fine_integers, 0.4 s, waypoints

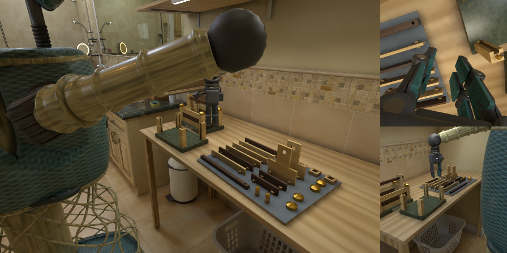R 644 -9 160, 0 0 -100, 30 95 0, 34. Base. Camera 283 -859 491, 27 89 -36, 95 -30 -3
64380,-933,15968,-4842,-31018,-10,3408,0,0,0

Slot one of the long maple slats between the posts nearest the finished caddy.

64885,-7651,14592,-12361,-28912,-73,3408,5,0,-3
